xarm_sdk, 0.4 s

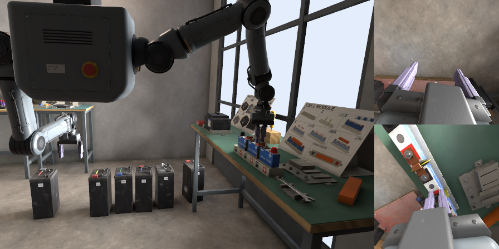R 178 -688 932, 0 0 -100, -18 -98 0, 13. L 454 259 751, 0 0 -100, 0 -100 0, 94. Base. Camera -770 -295 1175, 98 -7 -19, -6 -100 3
right.set_servo_cartesian([178.2, -687.6, 932.4, -179.9, 0.3, -10.2])
right.set_gripper_position(114)
left.set_servo_cartesian([454.2, 259.0, 751.3, 180.0, 0.0, 0.0])
left.set_gripper_position(850)
base.move(0.0, 0.0, 0.0)

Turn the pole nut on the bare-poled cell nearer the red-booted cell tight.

right.set_servo_cartesian([177.4, -689.4, 932.4, -179.9, 0.3, -24.7])
right.set_gripper_position(0)
left.set_servo_cartesian([454.1, 258.7, 751.1, 180.0, 0.0, 0.0])
base.move(-0.1, 0.0, 0.0)
